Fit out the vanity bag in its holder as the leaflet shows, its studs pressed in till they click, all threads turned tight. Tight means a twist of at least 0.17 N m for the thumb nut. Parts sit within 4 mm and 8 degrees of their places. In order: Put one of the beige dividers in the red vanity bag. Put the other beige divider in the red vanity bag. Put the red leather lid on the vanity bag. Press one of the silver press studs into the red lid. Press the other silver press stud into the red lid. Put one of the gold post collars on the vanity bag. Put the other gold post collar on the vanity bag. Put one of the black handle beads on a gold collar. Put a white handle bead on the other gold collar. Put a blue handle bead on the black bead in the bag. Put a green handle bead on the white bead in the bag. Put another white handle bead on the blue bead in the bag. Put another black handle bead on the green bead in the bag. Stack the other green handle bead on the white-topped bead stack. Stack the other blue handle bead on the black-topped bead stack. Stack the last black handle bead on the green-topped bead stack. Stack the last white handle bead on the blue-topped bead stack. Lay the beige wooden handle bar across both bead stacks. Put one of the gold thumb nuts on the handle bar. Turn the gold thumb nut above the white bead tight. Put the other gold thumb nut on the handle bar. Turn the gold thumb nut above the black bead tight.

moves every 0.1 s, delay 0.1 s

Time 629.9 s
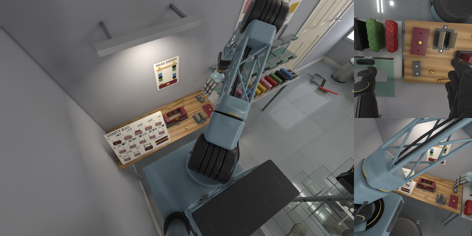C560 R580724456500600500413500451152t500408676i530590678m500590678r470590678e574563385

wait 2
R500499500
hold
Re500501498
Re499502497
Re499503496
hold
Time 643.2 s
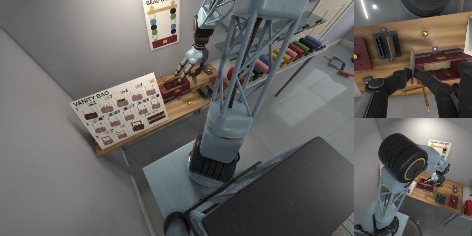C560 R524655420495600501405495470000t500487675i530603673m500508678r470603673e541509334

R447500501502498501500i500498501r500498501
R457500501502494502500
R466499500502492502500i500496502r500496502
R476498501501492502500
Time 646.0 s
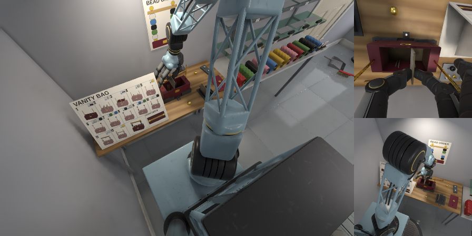C560 R492661419488599502413491451000t500488675i530595676m500508678r470595676e535512342

hold
hold
R497501502496499498500
R494502503493499497500
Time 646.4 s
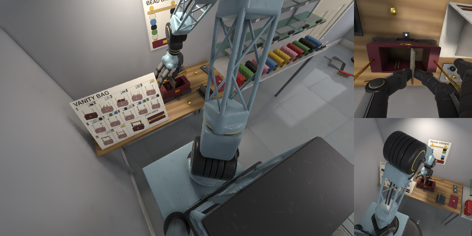C560 R492661420489599500414491450000t500488675i530595676m500508678r470595676e535513343

R492503503495500497500
R494503498
R496502497
R498503499
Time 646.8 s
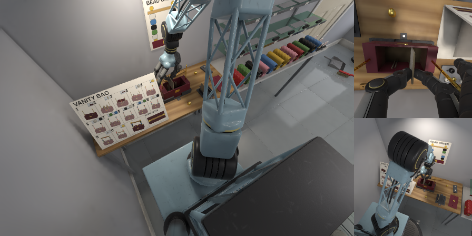C560 R490662419492600496413491451000t500488675i530595676m500508678r470595676e533515346

R499505500
R500508500
R500513500
R500519500
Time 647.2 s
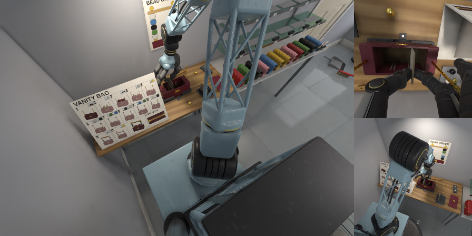C560 R489665419492600496413491451000t500488675i530595676m500508678r470595676e533516348

R500522500
R500522500
R500521499
R500518500
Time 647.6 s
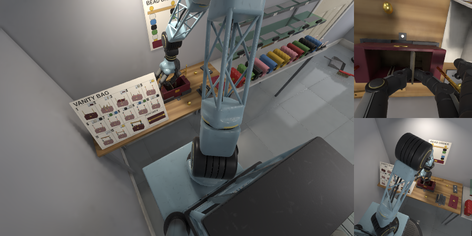C560 R489675419492600495413491451000t500488675i530595676m500508678r470595676e532520355

R500510500
hold
hold
hold
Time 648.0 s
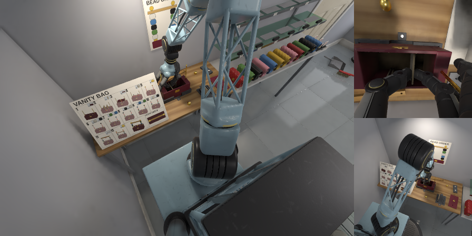C560 R489678419492600496413491451000t500488675i530595676m500508678r470595676e532521356

R500500500
Rt500509496m500485493
Rt500501500m500499500
R500499500t500499500m500501500
R500498500
R500498500t500499499m500500499
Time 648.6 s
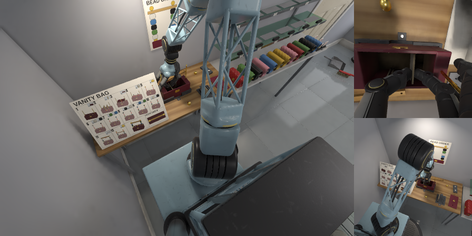C560 R489678419492600496413491451001t500486676i530595676m500511679r470595676e532521356

R500498500t500499499m500500499
R500496500t500495499i500502499m500504499r500502499
R500492500t500490500i500515492m500510499r500515492
R502489500t500491501i500520489m500509500r500520489
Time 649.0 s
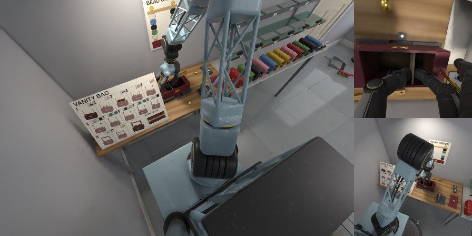C560 R489677419492600496413491451004t500485675i530595676m500512678r470595676e532521355

R504490500500499500500t500496501i500520488m500506501r500520488
R506492500501498500500i500515489r500515489
R508492501501497499500i500510492r500510492
R509492503501496499500i500507494r500507494
